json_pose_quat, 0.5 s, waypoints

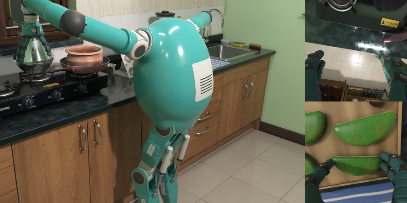R 274 -755 24, 0 1 -100, 96 -28 0, 97, tips 0 -56 146, 12 58 147, -12 59 147. L 353 509 298, 0 0 -100, 0 -100 0, 126, tips 0 75 145, 12 -74 147, -12 -74 147. Base. Camera -912 1399 661, 54 -76 -36, -81 -59 3
{"right": {"position": [0.274, -0.755, 0.024], "rotation": [0.002, -0.801, -0.599, -0.002], "gripper": 0.097, "thumb": [0.000, -0.056, 0.146], "index": [0.012, 0.058, 0.147], "middle": [-0.012, 0.059, 0.147]}, "left": {"position": [0.353, 0.509, 0.298], "rotation": [0.001, 1.000, -0.001, 0.002], "gripper": 0.126, "thumb": [0.000, 0.075, 0.145], "index": [0.012, -0.074, 0.147], "middle": [-0.012, -0.074, 0.147]}, "base": [0.000, 0.000, 0.000]}

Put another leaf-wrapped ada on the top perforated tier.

{"right": {"position": [0.271, -0.754, 0.037], "rotation": [0.011, -0.803, -0.595, -0.001], "gripper": 0.081, "thumb": [0.000, -0.047, 0.147], "index": [0.012, 0.050, 0.148], "middle": [-0.012, 0.049, 0.148]}}
